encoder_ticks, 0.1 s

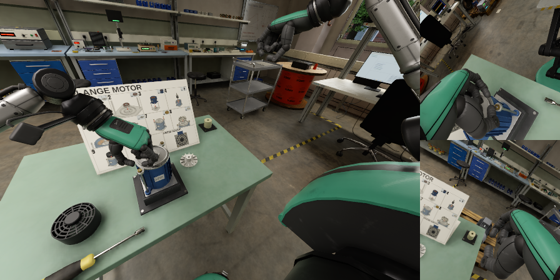R joints 50 94 -3 95 100 -79 13, 460 -468 421, 20 20 -96, 98 -6 19, 7, tips 17 31 106, 18 63 108, 7 44 74, -10 40 66, -21 39 59. L joints 86 22 -69 89 108 -85 -54, 434 -46 186, 1 1 -100, 49 87 1, 7, tips 17 -31 107, 18 -63 108, 7 -43 74, -10 -40 66, -22 -39 60. Torso joints 229. Base. Head -33 32. Camera 137 -49 491, 62 -47 -63, -55 -83 8
2615,3117,2013,3129,3187,1152,2200,7,17,31,106,18,63,108,7,44,74,-10,40,66,-21,39,59,3026,2300,1267,3061,3273,1085,1436,7,17,-31,107,18,-63,108,7,-43,74,-10,-40,66,-22,-39,60,229,0,0,2048,1668,2416

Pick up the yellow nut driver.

2723,3096,1914,3137,3188,1169,2199,7,17,32,106,18,63,108,7,44,73,-10,40,66,-22,39,60,3026,2300,1267,3062,3273,1085,1436,7,17,-30,107,18,-62,108,7,-43,74,-10,-40,65,-22,-39,60,229,0,0,2048,1668,2417
